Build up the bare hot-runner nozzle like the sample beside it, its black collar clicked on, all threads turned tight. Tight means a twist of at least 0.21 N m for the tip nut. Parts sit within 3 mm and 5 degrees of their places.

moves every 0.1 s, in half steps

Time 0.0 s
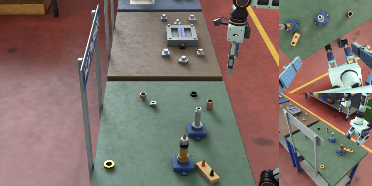C533 R592698609500600500532500595138e678642603

hold
B503499505
B512498519
B523496537
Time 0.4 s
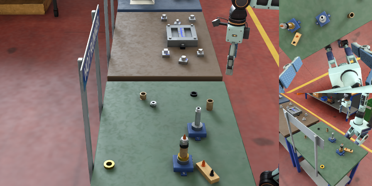C533 R589697607499600500528500596138e677642603

B533495551
B538494559
B539495561
B536495558
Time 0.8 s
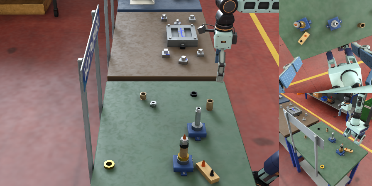C533 R575698594500600500510500599138e662642606

B529496546
B518497529
B508499513
hold
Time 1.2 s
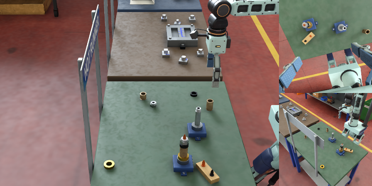C533 R569698587500600500503500600138e653642606

hold
hold
hold
hold
R481514496500500502500
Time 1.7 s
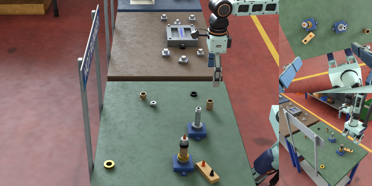C533 R570698588500600500503500600138e654642606

R463530492501500506500
R442548486501498508500
R430558484499498510460
R422562482499498512460
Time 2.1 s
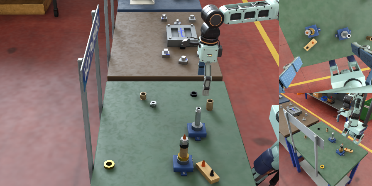C533 R560705586496600500502500600138e647643602

R420562483500498514460
R420564483500498514460
R418564483500498514460
R420562483500498514467
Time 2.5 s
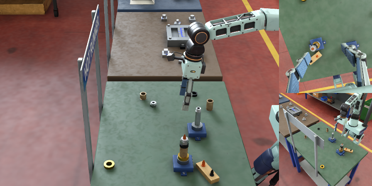C533 R540721581486599500501500600086e636647597

R422562482500498514500
R420564483500498514500
R420564483500498514500
R419564481500498514500
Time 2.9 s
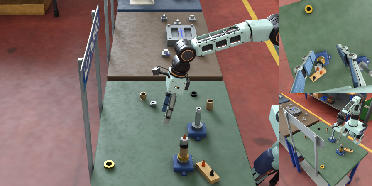C533 R523735578477597500499500600068e624654592

R421562480500498514500
R420562483500498514500
R418562483500498514500
R420562483500498514500
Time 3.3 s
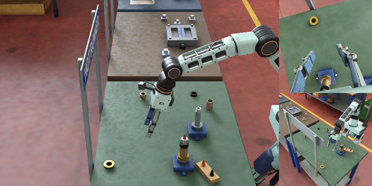C533 R505749574469595499498500600068e611664588

R419564481498498514500
R419562481498498514500
R420562483500498514500
R422562482500498514500
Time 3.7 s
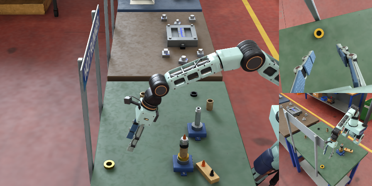C533 R489761570461592498497500600068e599677585

R422562482500498514500
R428556484499498512500
R438548485499498512500
R455534489
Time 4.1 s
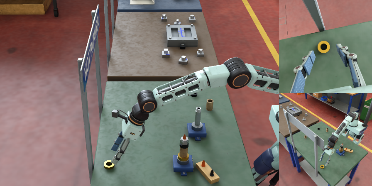C533 R472775566453588498495500600068e589694583

R469520493499500506500
R484510498
R492504499
R498498498500500502500
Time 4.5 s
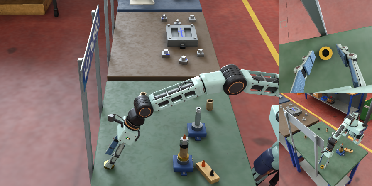C533 R468778565451587498495500600068e586701583

R500500498
hold
hold
R500512500
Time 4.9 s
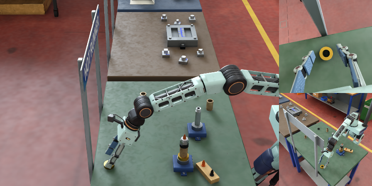C533 R467778565450587498495500600068e587700583

R500524498
R500526498
R500518498
R502510500
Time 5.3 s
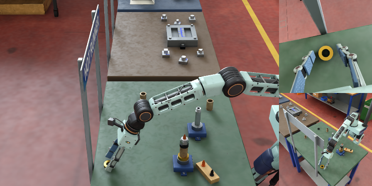C533 R467783565450587498495500600068e586702583

R500506500
hold
R500500500
hold
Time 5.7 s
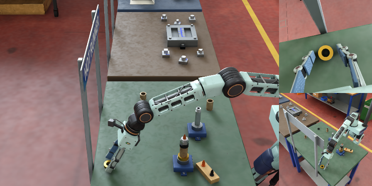C533 R467784565450587498495500600068e586703583

hold
R500500500500500500460
R500500500500500500460
R500500500500500500460
R500500500500500500460
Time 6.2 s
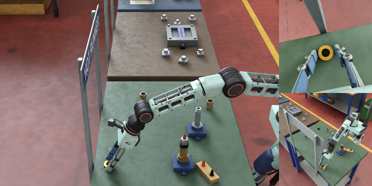C533 R468784565450587498495500600048e586703583

R500500500500500500460
R500500500500500500490
R500500500500500500490
R500500500500500500490
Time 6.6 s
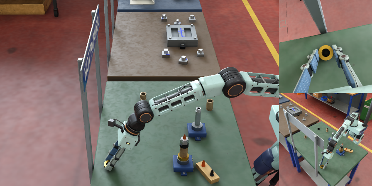C533 R468784565450587498495500600042e586703583

Re497496512
hold
Re496496521
R502486500
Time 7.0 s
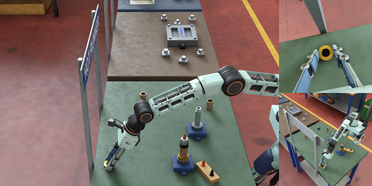C533 R468784565450587498495500600042e585702585

R506464503500498500500
R526448515500496500500
R554448532500494500500
R573456542500492500500
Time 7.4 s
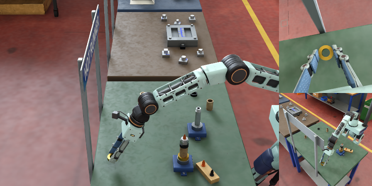C533 R474775568450586497493500600042e590688589

R583464545500492498500
R586470549500492498500
R586470551500490498500
R586468551500490498500
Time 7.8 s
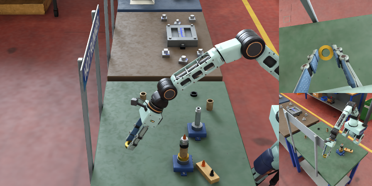C533 R492767579449586493486500599042e604667598

R586470549500490496500
R586470549502492496500
R584470551500492498500
R584470549500490498500
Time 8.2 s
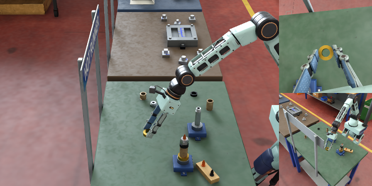C533 R509761588450586490480500598042e619654608

R584468551500490498500
R586468551500490498500
R584470549500492498500
R582470549500492498500
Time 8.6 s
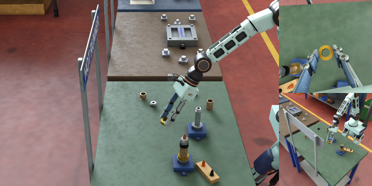C533 R530754601451586486472500596042e637646616

R584470551500490498500
R584470551500490498500
R584468549500490496500
R579472546500492496500
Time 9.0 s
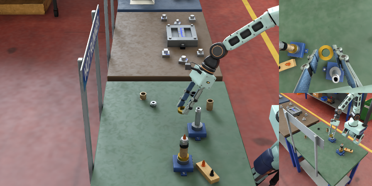C533 R549747611453586483465499594042e656641614

R571476543500492498500
R549490529
R524508516
R507514507500498498500
